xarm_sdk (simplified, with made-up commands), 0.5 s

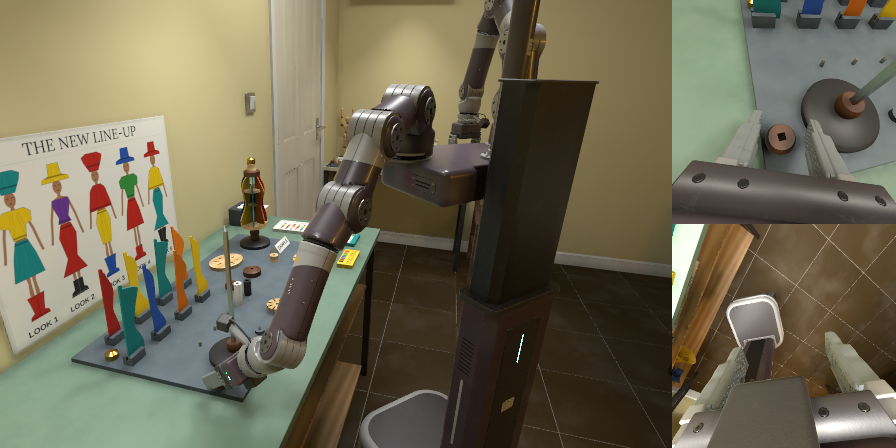R 303 -278 351, 0 0 -100, 0 -100 0, 94. L 16 661 41, 70 32 -64, 43 -90 1, 51. Base. Camera -670 809 621, 80 -48 -35, -51 -86 2
right.set_servo_cartesian([302.8, -278.5, 350.6, 180.0, 0.0, 0.0])
right.set_gripper_position(850)
left.set_servo_cartesian([16.2, 660.8, 40.9, 179.1, -50.3, 26.0])
left.set_gripper_position(462)
base.move(0.0, 0.0, 0.0)

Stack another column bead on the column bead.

right.set_servo_cartesian([303.0, -279.1, 350.4, 180.0, 0.1, 0.0])
left.set_servo_cartesian([15.9, 660.5, 32.1, 179.4, -50.1, 26.0])
left.set_gripper_position(218)
base.move(-0.1, 0.1, 0.0)
